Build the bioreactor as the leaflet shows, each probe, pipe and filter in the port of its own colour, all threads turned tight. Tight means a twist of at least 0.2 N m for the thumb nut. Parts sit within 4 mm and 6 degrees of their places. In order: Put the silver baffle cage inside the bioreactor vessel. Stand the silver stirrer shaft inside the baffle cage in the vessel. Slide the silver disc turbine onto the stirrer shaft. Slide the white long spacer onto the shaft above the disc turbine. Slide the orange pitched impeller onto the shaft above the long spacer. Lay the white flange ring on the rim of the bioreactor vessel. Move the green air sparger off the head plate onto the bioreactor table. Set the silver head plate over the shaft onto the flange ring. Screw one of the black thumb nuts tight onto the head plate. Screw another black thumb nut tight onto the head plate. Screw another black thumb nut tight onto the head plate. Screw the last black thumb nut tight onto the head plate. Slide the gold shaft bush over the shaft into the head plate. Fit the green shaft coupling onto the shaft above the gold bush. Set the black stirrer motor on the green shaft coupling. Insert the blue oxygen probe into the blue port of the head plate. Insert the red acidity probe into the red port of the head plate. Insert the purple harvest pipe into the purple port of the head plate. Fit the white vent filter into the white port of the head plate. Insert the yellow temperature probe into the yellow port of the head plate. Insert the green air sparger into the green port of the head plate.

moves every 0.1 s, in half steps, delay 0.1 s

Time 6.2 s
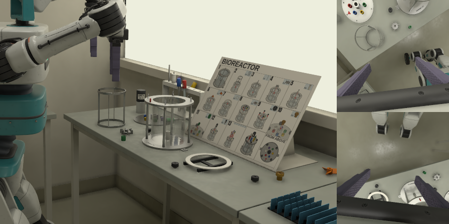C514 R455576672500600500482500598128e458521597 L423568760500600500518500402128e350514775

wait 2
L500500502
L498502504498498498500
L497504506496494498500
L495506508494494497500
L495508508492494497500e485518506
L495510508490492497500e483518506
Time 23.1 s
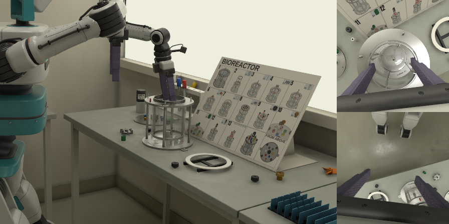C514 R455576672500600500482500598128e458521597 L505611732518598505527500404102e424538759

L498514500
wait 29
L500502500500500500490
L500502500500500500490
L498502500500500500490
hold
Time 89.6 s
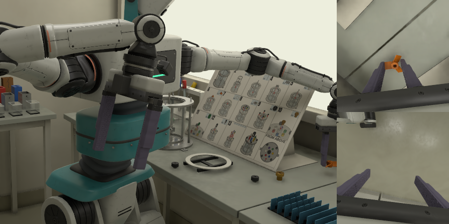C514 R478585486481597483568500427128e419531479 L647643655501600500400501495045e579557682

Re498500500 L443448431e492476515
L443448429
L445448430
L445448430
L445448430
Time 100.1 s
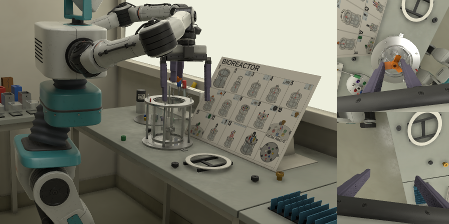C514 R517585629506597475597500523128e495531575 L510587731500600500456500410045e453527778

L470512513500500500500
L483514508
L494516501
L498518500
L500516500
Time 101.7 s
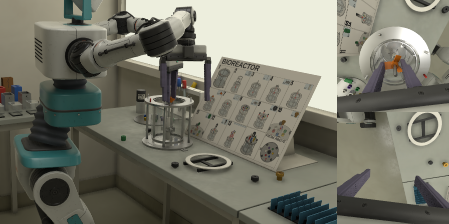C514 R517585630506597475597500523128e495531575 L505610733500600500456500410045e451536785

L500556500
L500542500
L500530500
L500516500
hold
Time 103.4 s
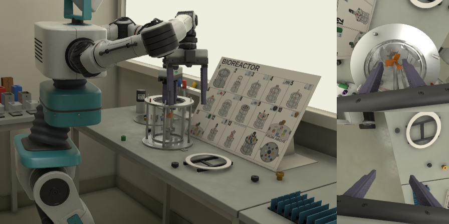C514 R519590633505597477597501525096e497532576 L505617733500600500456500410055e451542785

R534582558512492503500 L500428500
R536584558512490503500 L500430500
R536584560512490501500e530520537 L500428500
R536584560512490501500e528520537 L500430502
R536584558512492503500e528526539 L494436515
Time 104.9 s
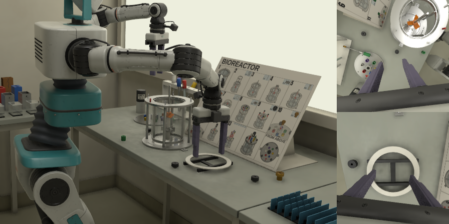C514 R541643670500600500590500543096e515550604 L488588772501600500456500410055e421533805

L460520592
L462522592
L462522592
L462520592
L462520590e455512507
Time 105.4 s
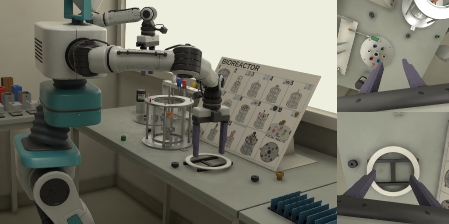C514 R541643669500600500590500543096e515550604 L477594798500600499456500410055e404540812

L468516575
L478512556
L489508529
L497502510
hold
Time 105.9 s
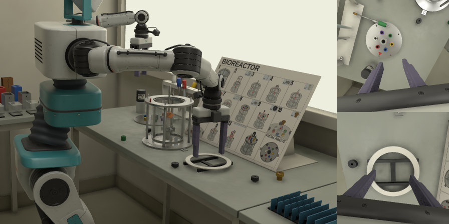C514 R541643669500600500590500543096e515550604 L470598815500600500456500410055e395543813

hold
hold
hold
R500514500
R500526502
R500532502
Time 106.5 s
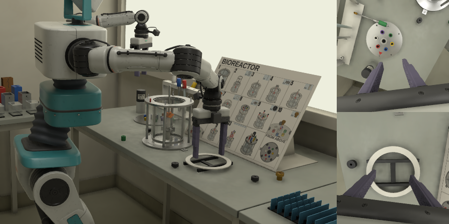C514 R541645669500600500590500543096e515550604 L470598816500600500456500410055e395543813

R502528500
R500518500
hold
hold
hold
R500500500500500500532
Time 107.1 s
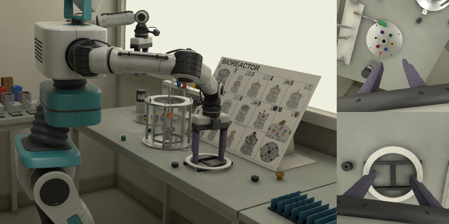C514 R541650670500600500590500543096e516553605 L470598816500600500456500410055e395543813

hold
hold
hold
hold
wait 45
R500488500
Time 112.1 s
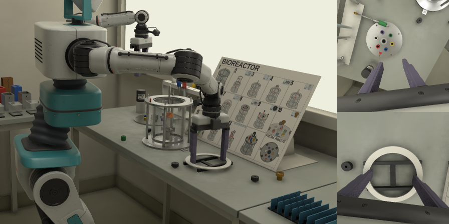C514 R541650670500600500590500543113e516553605 L470598816500600500456500410055e395543813

R500468500
R499444510
R495426528
R493416544
R491412549e504456537
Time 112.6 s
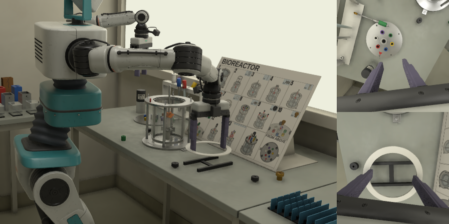C514 R541636674500600500590500543113e515549605 L470598816500600500456500410055e396543813

R490410551
R490408551
R490410551
R490410553
R484414555
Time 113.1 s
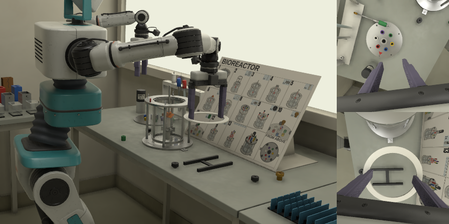C514 R538611688500600500590500543114e516537616 L470598816500600500456500410055e396543813

R476418556
R467426561
R455434564e486460557
R445446566
R438456570
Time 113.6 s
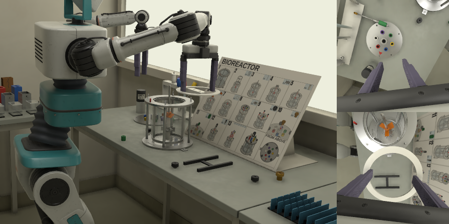C514 R529590705500600500590500543114e513527630 L470598816500600500456500410055e396543813

R434470571
R430486573
R430502573
R434514573
R447530559
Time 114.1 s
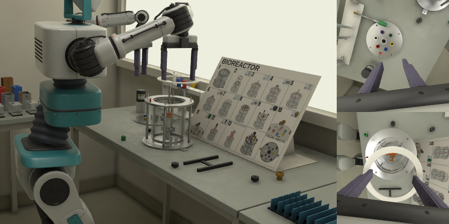C514 R510586725500600500590500543113e508522648 L470598816500600500456500410055e396543813

R468548533
R489554513e501514510
R498550502e506516503
R498536500
R500518500
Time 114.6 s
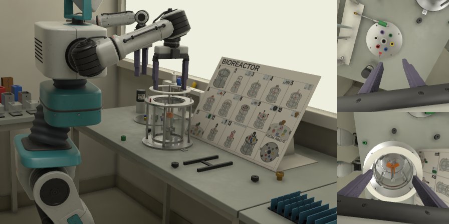C514 R504598731500600500590500543113e506526657 L470598816500600500456500410055e395543813

hold
hold
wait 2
R498506500
R498514500
R500518500
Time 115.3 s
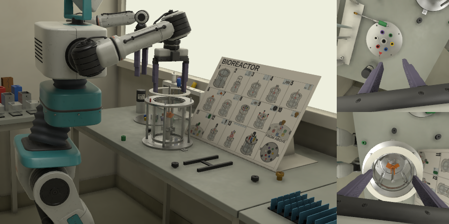C514 R504600732500600500590500543113e507528656 L470598816500600500456500410055e395543813

R500518500
R498520500
R498520500
R500520500
R502518500
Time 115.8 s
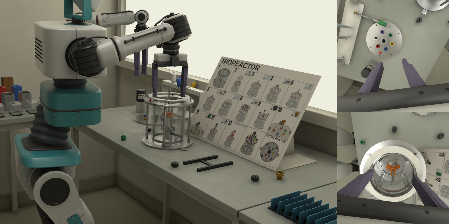C514 R504605731500600500590500543113e508530657 L470598816500600500456500410055e395543813

R500512500
hold
hold
hold
hold
hold
L500500500
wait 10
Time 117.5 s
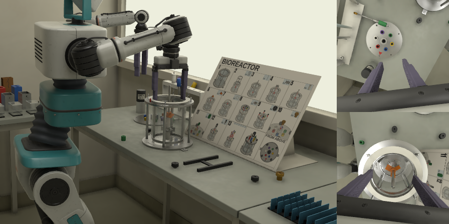C514 R504607732500600500590500543113e508531657 L470597815500600500456500410055e395543813

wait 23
R500506500500502500490 L500500500500500500472
R500506500500502500490
R500506500500502500490
hold
hold
R500502500500500500495
L500500500
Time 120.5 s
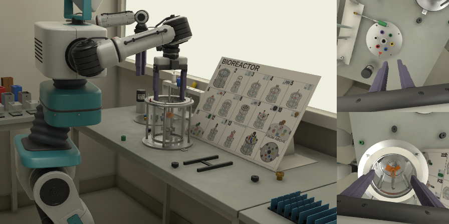C514 R504608732500600500590500543103e508532657 L470598816500600500456500410027e395543813

hold
hold
hold
R500498500 L502502500500498500500
R500480500 L518518498500488500500
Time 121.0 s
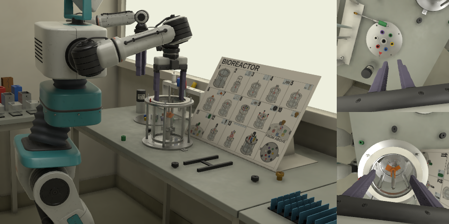C514 R504608731500600500590500543098e508532657 L470597816500600500456500410027e395543813

R500460500 L537536496500474502500
R502444500 L555554496500460502500
R502438502 L571568496500452500500
R498442500 L575574494500448498500
R498450500 L577574492500446498500
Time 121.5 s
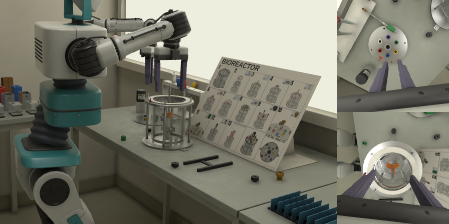C514 R504596732500600500590500543098e506527656 L481609815499600500483500401027e407544812

R500470500 L577572492500446498500e577518478
R500490500 L577574494502446498500
L577574494502446498500
R500500500 L575572494500448498500
L565560495500454498500
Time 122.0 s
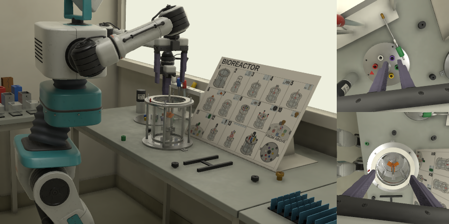C514 R504589731500600500590500543098e505524656 L502629812499600500534500406027e429551805

L551548495500464498500
L528526497502480498500
L510508499
hold
hold
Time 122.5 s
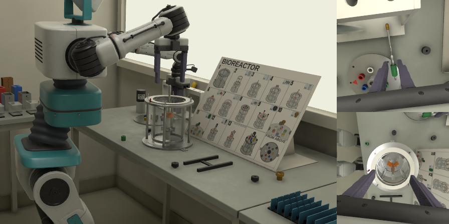C514 R504589732500600500590500543098e505524656 L513640811500600500558500419027e441558796

L517510514507500489500
L530518523515502477500
L526526521517502476500
L521532514512500481500e483504512
L513536507507500491500
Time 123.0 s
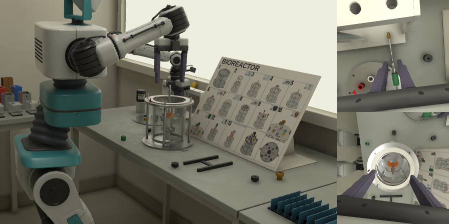C514 R504589732500600500590500543098e505524656 L518643815513599509557500418027e437559799

L506532503502500496500
L500520500
hold
hold
L500500500500500500473
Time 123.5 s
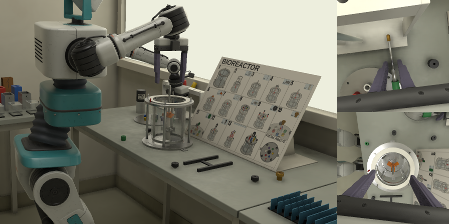C514 R504589732500600500590500543098e505524656 L520650816517598512557500418027e437561799

hold
hold
hold
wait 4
L500496500
L498480500
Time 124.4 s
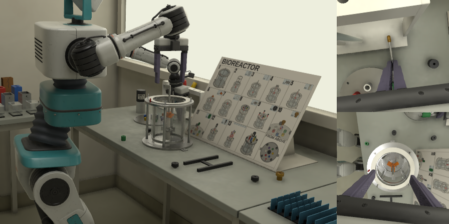C514 R504589732500600500590500543098e505524656 L520650816517598512557500418005e437561799

L494460495
L472458479
L454468457500496500500
L463490434500482500500
L483506414498466502500e511486495
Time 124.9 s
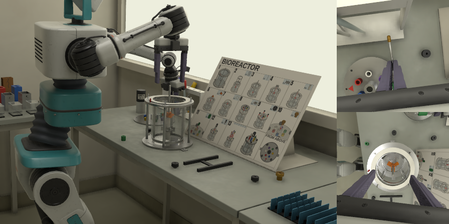C514 R504589732500600500590500543098e505524656 L513642809518598513560500420005e430556804

L496516409498460504500
L501518416498462502500
L502524444498474500500
L501530474498486500500
L499530490
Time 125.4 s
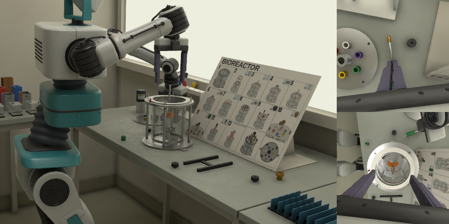C514 R504589731500600500590500543098e505524656 L512647789512598516581500441005e436556800

L500524498
L500514502
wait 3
L500500500500500500540
L500500500500500500540
L500500500500500500540
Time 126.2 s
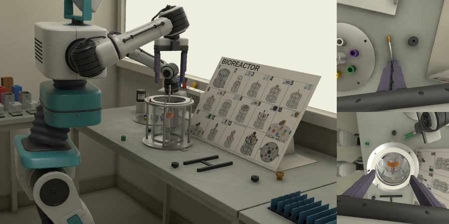C514 R504589732500600500590500543098e505524656 L512651789512598516582499442005e437559800

L500500498500500500540
L500500500500500500528
L500500500
hold
hold
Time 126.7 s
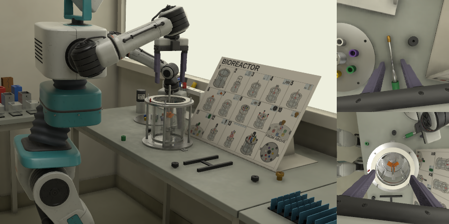C514 R504589732500600500590500543098e505524656 L512651789512598516582499442047e437559800

R502500486 L500488500
R505498458496500498500e510486467 L500468500
R508496430494500497500e514480445 L497452506500502502500
R508494408492500497500 L490448517498504504500
R509494394490500497500 L482458536496510504500
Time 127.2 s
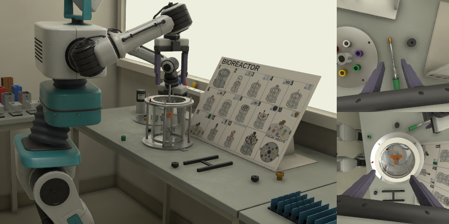C514 R505589720502600497590500543098e507521649 L512644790511598515581500442047e436555800

R508494392490500497500 L469478561493518507500
R508494392490500497500 L458492574491522509500e457496526
R510496390490500497500 L450498575489522509500e455498523
R510494392490500497500 L442498570491522509500e455502521
R510494392488500497500 L433498561491522511500e453502521
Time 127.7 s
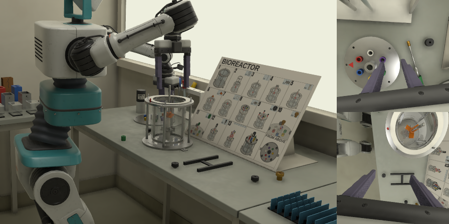C514 R507587690505599490590500543098e510518625 L501639808506600506570500428047e425553807

R510492392488500497500 L437498547493520509500e458500516
R510494390490500497500 L448500535495516508500e468500513
R510494390490500495500 L466500520497510506500e479498504
R510494392488500497500
R509494402490502497500 L498500502
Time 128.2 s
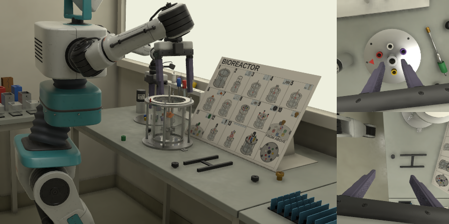C514 R510586661510598482590499543098e506520600 L487639818500600500558500419047e415553810

R509494420492502497500
R506496446e480508462
R503498476496500500500
hold
hold
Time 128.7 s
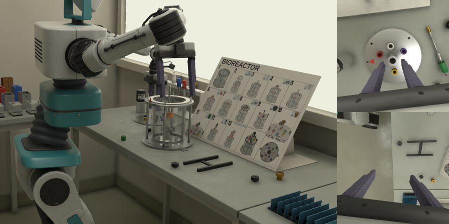C514 R511585645511597477590500543098e500524586 L487639818500600500559500419047e415553810

hold
L500514500
L502528502
L502536502
L500536502
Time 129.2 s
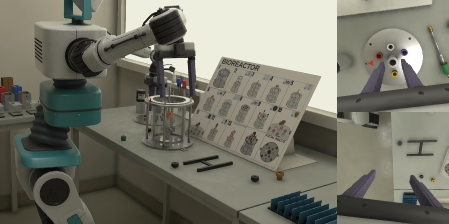C514 R511585646511597477590500543098e501524586 L488643818500600500559500419047e415555810

L500534500
L500530500
L500518500
hold
hold
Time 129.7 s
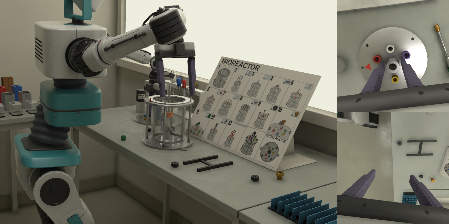C514 R511585646511597477590500543098e501524586 L488650818500600500559500419047e417558810

hold
L500500500500500500460
L500500500500500500460
L500500500500500500460
L500500500500500500460
L500500500500500500490
L500500500500500500490
L500498500500500500490
L500484500
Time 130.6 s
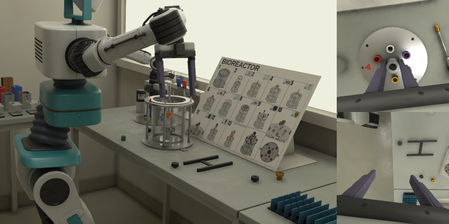C514 R511585646511597477590500543098e501524586 L488650818500600500559500419036e417558810

L500464498
L510436485500490500500
Re500500500 L520414464500476498500e502462500
L524396446500466498500e504456498
L525394438500460498500e513456495
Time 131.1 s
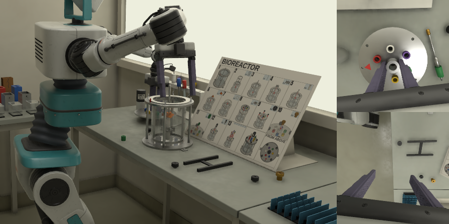C514 R511585646511597477590500543098e501524586 L489638813499600500568501427036e416554810

L527398437500458498500e517458492
L525404434498456498500e519462490
L525402434498456498500e526462487
L525402434500456500500e526460483
L525402434500456500500e530458479
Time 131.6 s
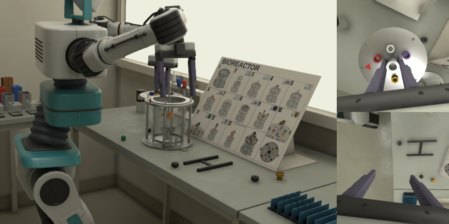C514 R511585646511597477590500543098e501524586 L496613795499600500592500462036e421544808

L525404434500456498500e533456475
L525404436500456498500e533454471
L525408432500456498500e534454467
L528418425500456498500e538456462
L531430415500454498500e543458454
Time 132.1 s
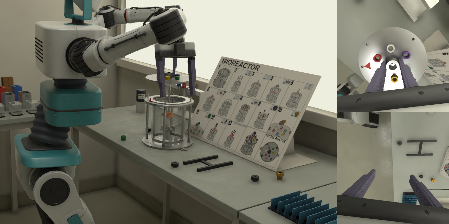C514 R511585646511597477590500543098e501524586 L503590777500600500600500505036e431532800

L534448405500452500500e548464447
L535466401500454500500e550472443
L537480399500456498500e551480441
L537488403500458498500e547486441
L526502428500470500500e535494454
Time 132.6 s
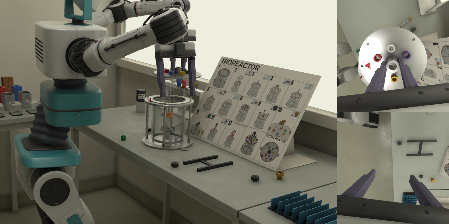C514 R511585646511597477590500543098e501524586 L513582751500600500588500548036e445524785

L514514459500482500500e519502476
L503510486e505504494
Le498498500
L498490500500500498500
hold
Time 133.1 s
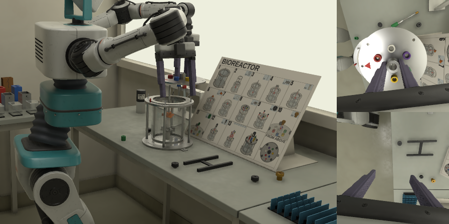C514 R511585646511597477590500543098e501524586 L516586743500600500582500558036e450524779

hold
R498500500
hold
L498488500
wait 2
L483488486500498500500
L471490473500496500500
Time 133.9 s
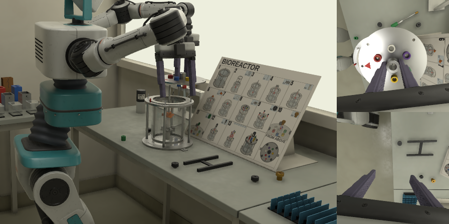C514 R511585646511597477590500543098e501524586 L516586742500600500581500558036e450524779

L464490464498496500500
L462490464498496500500
L461492466e487486505
L465498468500496500500e490484501
L478516480e494488499
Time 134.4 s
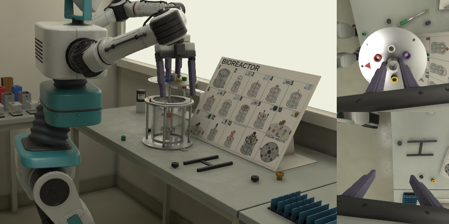C514 R511585646511597477590500543098e501524586 L506586733501600499579500561036e447522781

L491536491e496492498
L498544500e498494498
L498538500e500496496
L498526498e500496496
L498518498e500496496
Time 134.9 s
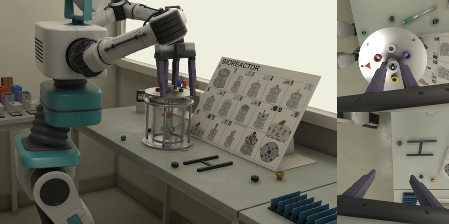C514 R511585646511597477590500543098e501524586 L504598731500600499578500562036e447521781

L500514500e500496496
L498514500e502498496
L498506500e500498498
Le498496500
hold
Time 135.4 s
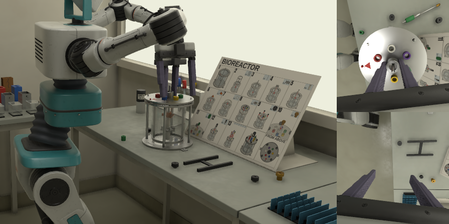C514 R511585646511597477590500543098e501524586 L504604731501600499578500562036e448521780

hold
R498500500500500500460 L500502500500500500511
R498500500500500500460
R500500500500500500460
hold
hold
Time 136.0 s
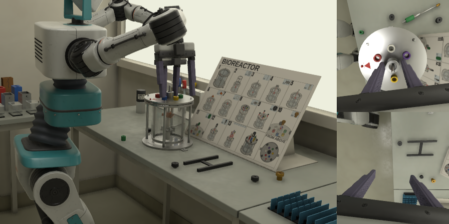C514 R511585646511597477590500543093e501524586 L504604731501600499578500562047e448521780

R500498500500500500468
hold
hold
hold
hold
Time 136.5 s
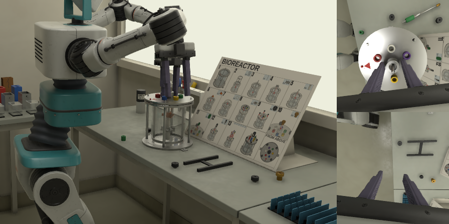C514 R511585646511597477590500543053e501524586 L504604731501600499578500562047e448521780

R502502498500498500500 L498496500
R519516496500492502500 L498478500
R537532492502484504500 L500456500
R555548490504476504500 L499440506500504500500e484472496
R570558487505470507500 L495436513502510500500
